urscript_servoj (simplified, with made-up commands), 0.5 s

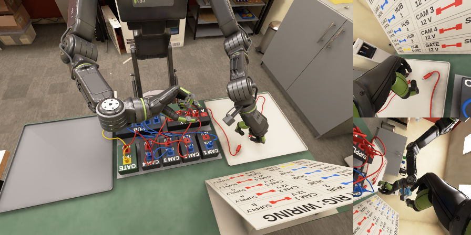R joints 61 12 -48 50 128 -75 -152, 589 52 242, 44 85 -31, -83 51 22, 13, tips 15 27 124, 15 67 125, 6 43 74, -10 41 66, -22 39 59. L joints 48 21 -40 69 6 -89 66, 619 274 70, -5 5 -100, -72 -69 0, 13, tips 17 -27 107, 17 -67 108, 6 -43 74, -10 -40 66, -21 -39 60. Torso joints 430. Base. Camera 849 -76 625, -54 15 -82, 20 98 5
right: servoj([1.0619, 0.2147, -0.8348, 0.8663, 2.2306, -1.3096, -2.6580])
right: rq_move(220)
right: set_thumb([0.015, 0.027, 0.124])
right: set_index([0.015, 0.067, 0.125])
right: set_middle([0.006, 0.043, 0.074])
right: set_ring([-0.010, 0.041, 0.066])
right: set_little([-0.022, 0.039, 0.059])
left: servoj([0.8295, 0.3652, -0.7027, 1.2115, 0.1074, -1.5489, 1.1555])
left: rq_move(219)
left: set_thumb([0.017, -0.027, 0.107])
left: set_index([0.017, -0.067, 0.108])
left: set_middle([0.006, -0.043, 0.074])
left: set_ring([-0.010, -0.040, 0.066])
left: set_little([-0.021, -0.039, 0.060])
set_torso([0.430])
set_base([0.000, 0.000, 0.0000])

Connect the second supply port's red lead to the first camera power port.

right: servoj([1.0604, 0.2162, -0.8342, 0.8680, 2.2307, -1.3103, -2.6581])
right: set_middle([0.006, 0.043, 0.075])
right: set_little([-0.021, 0.039, 0.059])
left: servoj([0.8418, 0.3534, -0.7120, 1.1746, 0.0983, -1.5360, 1.1470])
left: set_thumb([0.017, -0.026, 0.107])
left: set_ring([-0.010, -0.041, 0.066])
set_base([0.000, 0.000, 0.0002])
